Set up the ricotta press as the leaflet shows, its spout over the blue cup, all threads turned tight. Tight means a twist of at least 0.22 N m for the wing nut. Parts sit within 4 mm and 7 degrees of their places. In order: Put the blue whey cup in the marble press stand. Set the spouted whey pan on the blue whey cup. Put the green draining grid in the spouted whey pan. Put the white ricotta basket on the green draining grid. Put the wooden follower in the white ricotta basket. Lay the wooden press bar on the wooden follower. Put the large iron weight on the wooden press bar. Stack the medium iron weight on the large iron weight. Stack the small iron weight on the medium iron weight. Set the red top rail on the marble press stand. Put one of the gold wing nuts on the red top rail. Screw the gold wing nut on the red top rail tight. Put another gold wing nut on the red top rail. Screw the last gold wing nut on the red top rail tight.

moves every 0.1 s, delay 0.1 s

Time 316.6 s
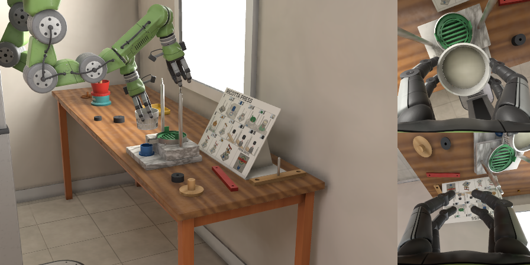C517 R481599743530594515465496594029t518477646i518522647m482522646r482477647e403580705 L443642780534594504511501401087t518552647i518449647m482450647r482552646e346600778

L503500502i502527498m502527498r502472498
Li502527498m502527498r502472498
Li502527498m502527498r502472498
Li502527498m502527498r502472498
Li502527498m502527498r502472498
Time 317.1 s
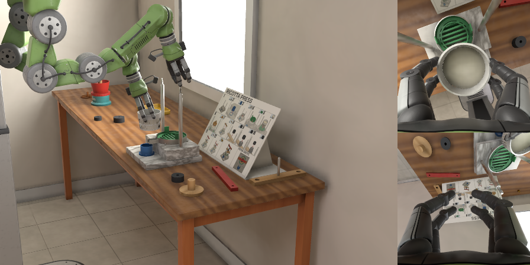C517 R481599743530594515465496594029t518477646i518522647m482522646r482477647e403580705 L445643781534594504511500401087t518552647i518449647m482450647r482552646e348600778

Li502527498m502527498r502472498
Li502527498m502527498r502472498
Li502527498m502527498r502472498
Li502527498m502527498r502472498
L500499500i502527498m502527498r502472498
Re501499500 L509500505i502527498m502527498r502472498e512503501
L519501510i502527498m502527498r502472498
L527501514i502527498m502527498r502472498
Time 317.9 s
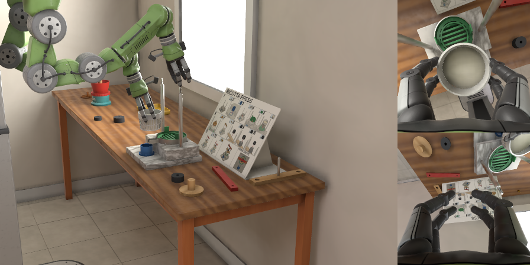C517 R481599743530594515465496594029t518477646i518522647m482522646r482477647e403580705 L447643782534594504511500401087t518552647i518449647m482450647r482552646e350601778

L530502515500500500500i502527498m502527498r502472498
L531502516i502527498m502527498r502472498
L530502515500500500500i502527498m502527498r502472498
L524503512i502527498m502527498r502472498
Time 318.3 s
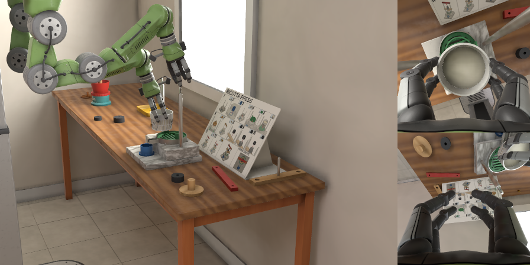C517 R482599743530594515465496594029t518477646i518522647m482522646r482477647e403580705 L459645788533594504511500401087t518552647i518449647m482450647r482552646e362599780

L516506509i502527498m502527498r502472498
L507512505i502527498m502527498r502472498
L502517502i502527498m502527498r502472498
L499518500i502527498m502527498r502472498
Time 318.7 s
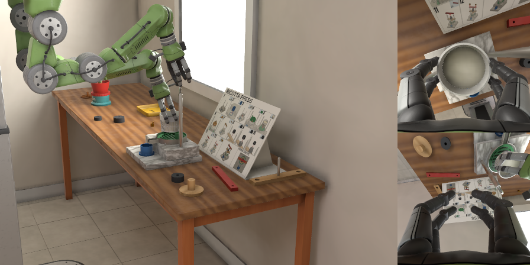C517 R481599743530594515465496594029t518477646i518522647m482522646r482477647e403580705 L467648792533594504511500401087t518552647i518449647m482450647r482552646e370597782

L498515500i502527498m502527498r502472498
L498510500i502527498m502527498r502472498
L498507500i502527498m502527498r502472498
L498503500i502527498m502527498r502472498
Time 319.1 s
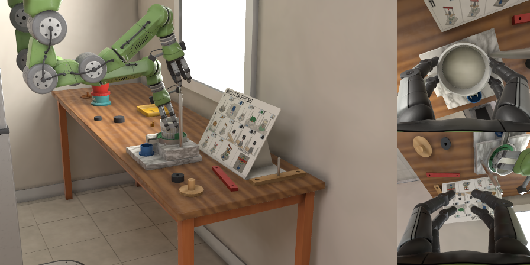C517 R481599743530594515465496594029t518477646i518522647m482522646r482477647e403580705 L467655792533594504511500401087t518552647i518449647m482450647r482552646e369600782

Li502527498m502527498r502472498
Li502527498m502527498r502472498
Li502527498m502527498r502472498
L499501500t499488500i501520499m501520499r501478499
Lt500496500i500507500m500507500r500493500
Lt500501500i500499500m500499500r500501500
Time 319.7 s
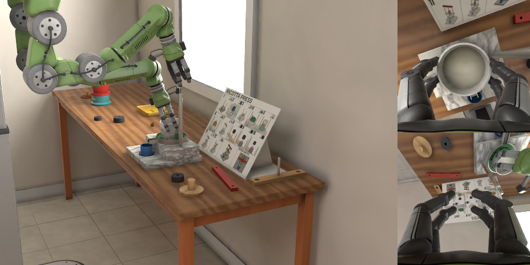C517 R481599743530594515465496594029t518477646i518522647m482522646r482477647e403580705 L467656792533594504511500401088t518553647i518449647m482449646r482552646e369600782

Lt500501500i500499500m500499500r500501500
Lt500501500i500498500m500499500r500501500
Lt500502500i500498500m500498500r500502500
Lt500505500i500495500m500494500r500505500
Lt500506500i500494500m500492500r500507500
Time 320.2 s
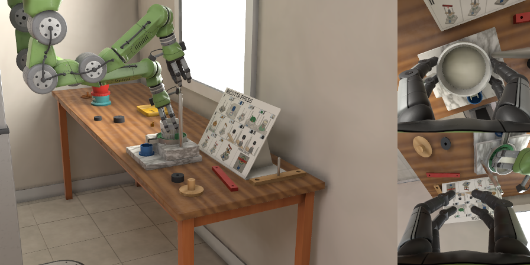C517 R481599743530594515465496594029t518477646i518522647m482522646r482477647e403580705 L467657792533594504511500401094t518556647i518446647m482446646r482555646e369600782

Lt500504500m500495500r500504500
hold
hold
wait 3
R500502497498494499500 L498489499
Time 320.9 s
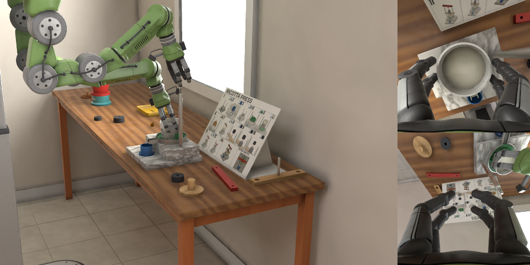C517 R481599743530594515465496594029t518477646i518522647m482522646r482477647e403580705 L467657792533594504511500401104t518561647i518440647m482440646r482560646e369600782

R502506494495487498500 L498480499
R504510490492479497500 L494477497
R505513487490474496500 L488482494
R506515485489470496500 L479488490
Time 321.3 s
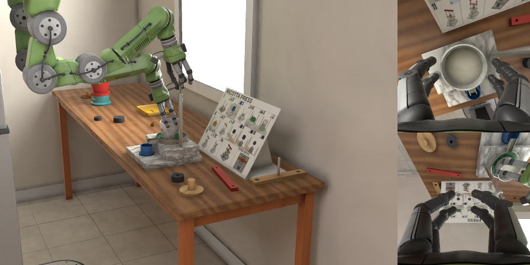C517 R483601741530594514450503587029t518477646i518522647m482522646r482477647e403581704 L466650792534594504511500401104t518561647i518440647m482440646r482560646e368599782

R506517484488468496500 L470493486
R506519483488468496500 L463495484
R506520483488468495500 L461494485499499501500t500495500i500503500m500503500r500496500
R506522481489469495500 L463491492499497501500t500490500i500508500m500509500r500491500
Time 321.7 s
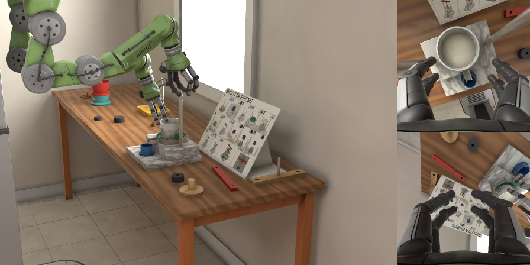C517 R486609734529595512418518554029t518477646i518522647m482522646r482477647e402582701 L455647786534594504511500401104t518561647i518440647m482440646r482560646e358600780

R505525480489469496500e497504496 L468487502499495501500t500487500i500512500m500512500r500487500e476502500
R505528478488468498500 L473482515498492501500i500512500m500512500r500487500
R504530478488468499500 L478477526498490501500i500512500m500512500r500487500
R503532478489467500500 L482472536498488502500t500497500i500505500m500505500r500494500
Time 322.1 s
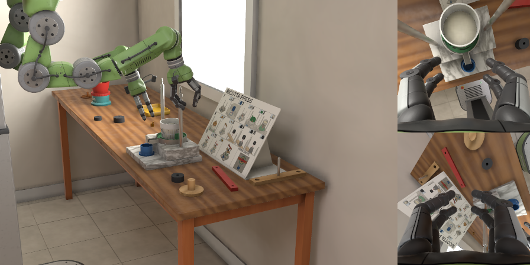C517 R488619726529595510404528509029t518477646i518523647m482522646r482477647e401584698 L442641786533594505518499402080t518548647i518451647m482452646r482547646e346601779

R502531477489468501500 L485470541498487502500t500495500i500505500m500505500r500495500
R501532477490468502500 L487470544498487501500t500493500i500504500m500504500
R501531478490467503500 L488469545498486500500t500501500i500507500m500507500r500493500
R502532478491467503500 L489469545499486500500t500499500i500502500m500502500r500499500
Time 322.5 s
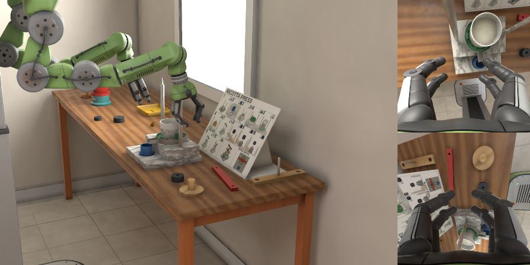C517 R490633716523597507411524461029t518477646i518523647m482522646r482477647e401586696 L436630802531595507534496406067t518542647i518459647m482459646r482540646e345596782

R502532478492467504500 L490470545499485500500t500496500i500504500m500504500r500496500
R501532478493467505500 L491471546499485500500t500489499i500511499m500511499r500489499
R501531478493467504500 L492472545500484499500t500499500i500499500m500499500r500501500
R501532478494467505500 L492471546500483499500t500502500m500495500r500505500
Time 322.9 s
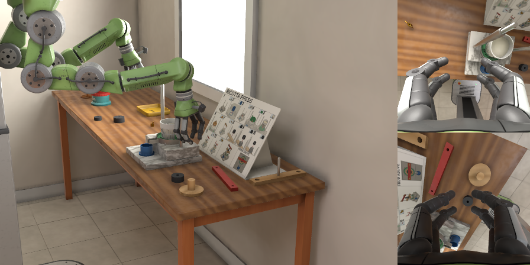C517 R491646707513599504439512422029t518477646i518523647m482522646r482477647e406587694 L432617821530595511553493415056t518537647i518465646m482466646r482534646e348589787

R500532478495467505500 L492471545499483498500
R501529479496469505500 L493472542499483498500
R500526482497473505500 L494475538499484498500
R500518487498480503500 L495480530500488498500
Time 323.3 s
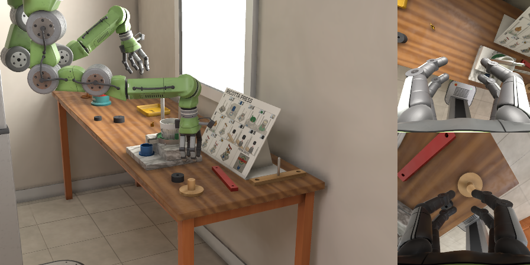C517 R491660698504600501481502402029t518477646i518523647m482522646r482477647e412588692 L429606840529594516572490431061t518539647i518462647m482461646r482538646e353584794

R499512491499486502500 L495486521500491499500
R499505495 L496493510500495499500
R499501498500497500500
hold
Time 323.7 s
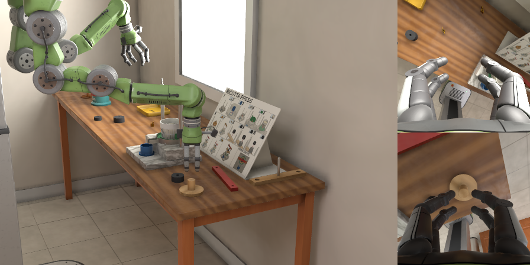C517 R492666694500600500502500400029t518477646i518523647m482522646r482477647e415589691 L428600850528594519580488441062t518539647i518462647m482461646r482538646e356580798

hold
hold
R499500500
hold
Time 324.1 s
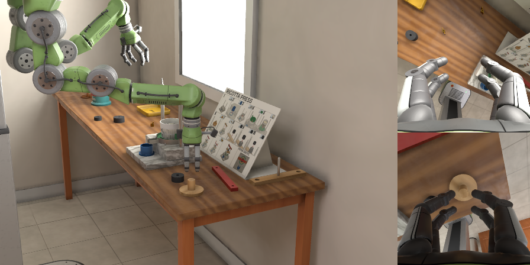C517 R491666694500600500503500400029t518477646i518523647m482522646r482477647e415589691 L428600850528594519580488441062t518539647i518462647m482461646r482538646e356580798

R499503500 L499499500
R498511500e501510501 Le501500500
R498518501e501514501
R498523501e502514501 Le502500501
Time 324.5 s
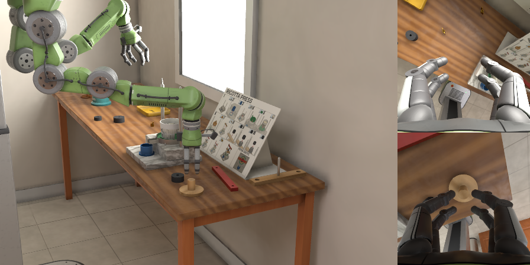C517 R491670694500600500503500400029t518477646i518523647m482522646r482477647e416590691 L428600850528594520580488441062t518539647i518462647m482461646r482538646e356580798

R499522500
R499520500
R499517500
R499512500
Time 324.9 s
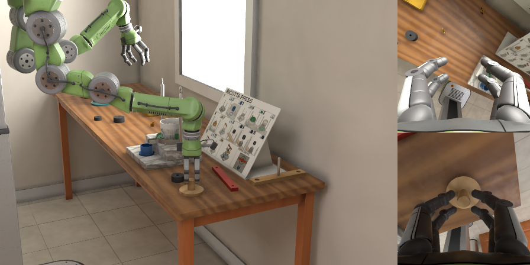C517 R491679694499600500503500400029t518477646i518523647m482522646r482477647e417595691 L428600850528594520580488441062t518539647i518462647m482461646r482538646e356580798

R499507500
R498504500
R499500500
hold
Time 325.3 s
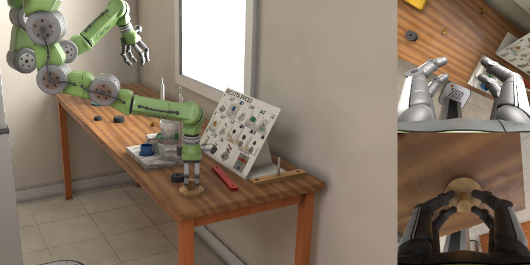C517 R491682694500600500503500400029t518477646i518523647m482522646r482477647e417597691 L428600850528594520580488441062t518539647i518462647m482461646r482538646e356580798

Rt500505500i500495500m500495500r500505500
hold
Rt500505500i500495500m500495500r500505500
Rt500504500i500495500m500495500r500505500
Rt500504500i500495500m500495500r500505500
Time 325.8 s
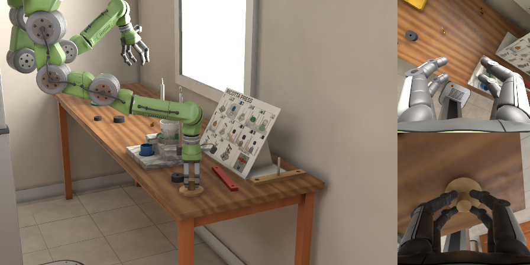C517 R491682694500600500503500400020t518482646i518518647m482518647r482482647e417597691 L428600850528594520580488441062t518539647i518462647m482461646r482538646e356580798

Rt500504500i500495500m500495500r500505500
Rt500504500i500495500m500495500r500505500
Rt500504500i500495500m500495500r500505500
Rt500504500i500495500m500495500r500505500
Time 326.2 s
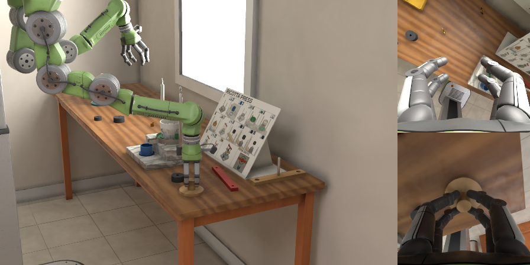C517 R491682694500600500503500400009t518487646i518512647m482512647r482487647e417597691 L428600850528594520580488441062t518539647i518462647m482461646r482538646e356580798

Rt500504500i500495500m500495500r500505500
Rt500505500i500499500m500500499r500501500
Rt500505500m500501499r500500499
Rt500502499i500494498m500494498r500506498
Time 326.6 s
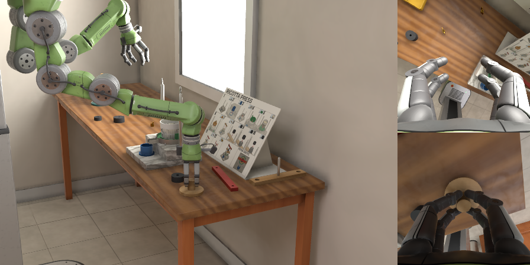C517 R491682694500600500503500400002t519491647i518509647m482509647r482491647e417597691 L428600850528594520580488441062t518539647i518462647m482461646r482538646e356580798

Rt500506496i500486494m500486495r500513494
Rt500511494i500479490m500479491r500520491
Rt500513493i500479489m500479490r500521490
Rt499512494i500481490r500520490
